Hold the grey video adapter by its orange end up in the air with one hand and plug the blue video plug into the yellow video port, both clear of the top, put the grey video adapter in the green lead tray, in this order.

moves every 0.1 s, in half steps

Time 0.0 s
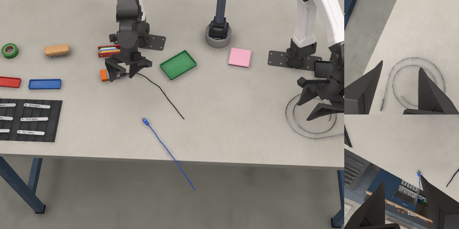C561 R440849475491578439580543543075 L594852443465583458483539591075

L500500500500500500462
R499502502501504498500 L494498495497508497500
R495504506505512494500 L483496489494518495500
R491506511509522489500 L471490478487536491500
R487508518514532483500 L458486469480552486500
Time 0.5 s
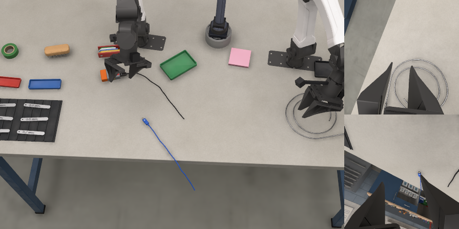C561 R439849475490580440582541540075 L591851441463583459491541591037

R485514524520538480500 L450484463475564484500
R485518530522542477500 L443482462470572483500
R487520531524544475500 L440482462469574484500
R490518533524544475500 L438484465467576483500
R491518532522546474500 L433486467466576484500
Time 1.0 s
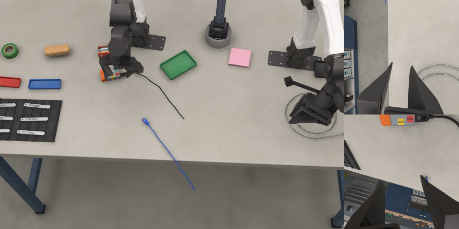C561 R435852478486587453594527522075 L580848434455581463531553579037

R491518535522546474500 L431492470465576486500
R491518535523546473500 L430494472466576487500
R493516533523546473500 L428496470466576487500
R494516532523544473500 L425496471465576489500
R497516531522544474500 L421500475464576490500
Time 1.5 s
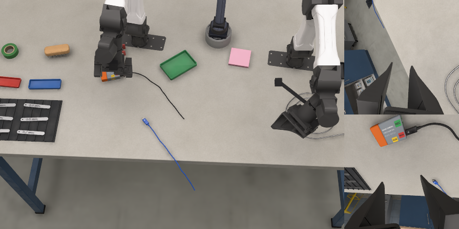C561 R432855483488594467599513498075 L566847428447579470564561547037

R497516531522544474500 L417504480465576491500
R498514530522544474500 L415508483464576493500
R498512530522546474500 L414508484464576493500
R497510529522546474500 L411510487464576493500
R497510529522546474500 L407510489463574495500
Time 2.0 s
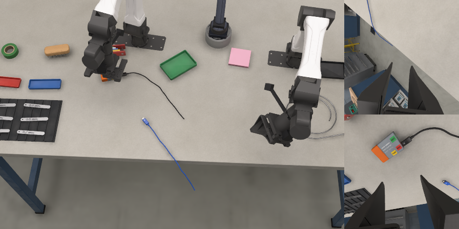C561 R429857487494598482596501474075 L550848423439577479578563502037

R497510529522544474500 L405514495461574496500
R497510529522544474500 L401518500463574497500
R498510527522544474500 L398520503462574499500
R496510526522544474500 L395520503460574500500
R498508524522546474500 L395520506460574500500
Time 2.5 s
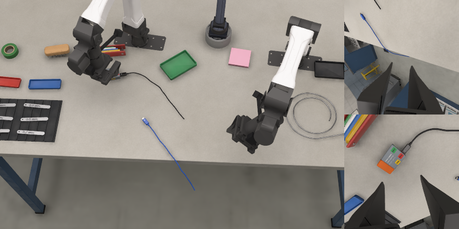C561 R426860491504600495586494449075 L530852423434574490570557457037

R498508524521546476500 L393520509461574503500
R497506521521546476500 L391522517459574505500
R497508521521546476500 L389526526461574506500
R497508521521544476500 L388530533462574507500
R497506521521544476500 L386530535461574509500
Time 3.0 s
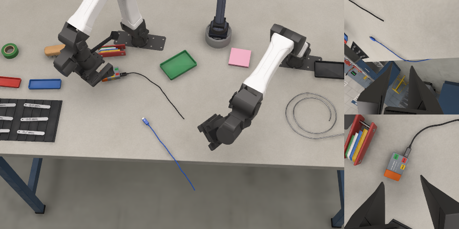C561 R423862495517598504569491428075 L509856427430572502542544420037

R499506520521544476500 L385534539460574510500
R499504520521546476500 L385534546460574510500
R497506519521546476500 L384532553460574513500
R500506518521546476500 L383532561460572516500
R499506517521546476500 L384532572462572517500
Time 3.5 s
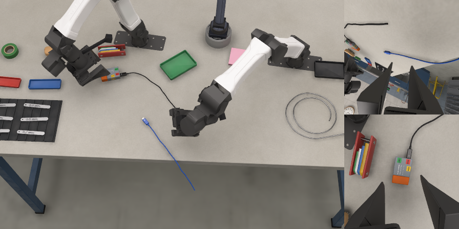C561 R421864498530595509549493413075 L488861435430569515505526404037

R500504516521544476500 L390532574464568517500
R498502514519540477500 L393526567464564517500
R501502511517534480500 L409520554469556515500
R502500510514528483500 L433516542476546513500
R503498505509522487500 L460516532482534509500
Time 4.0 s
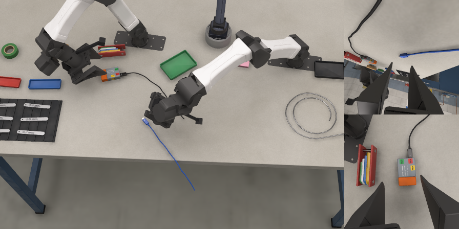C561 R419866502544589511526499404075 L468865447431567527467504406037

R503496503 L482514521
L491510513
L496506507497508500500
R506496500503504497500
hold
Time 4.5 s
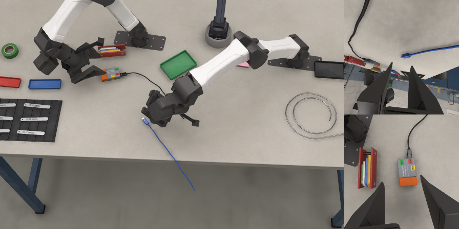C561 R419865502546588510523499403075 L466866449432567529461499408037

hold
R498506490500506500500 L492504504500504503500
R491520477499512504500 L476502501498504509500
R486534470498514506500 L459506499496506515500
R484544466496516507500 L445510500493508518500
R486546470 L442516500493508518500
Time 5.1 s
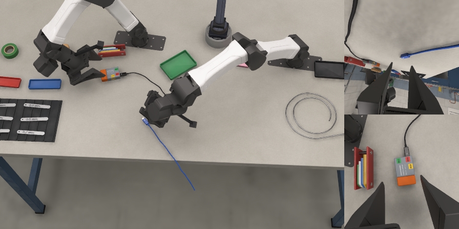C561 R419868500546588509519500402075 L462867449430565529459497409037

R491544479 L450522500
R495540485497506503500 L466528503
R499536492500504500500 L482534503499502504500
R502530494 L490534505502502501500
R504522495501504498500 L495532503
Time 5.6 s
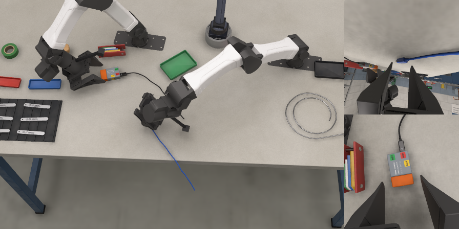C561 R419875498546588508516501401075 L457873450428563530457494410037

L496524502
R501510496
hold
L496508502500500500500
hold
hold
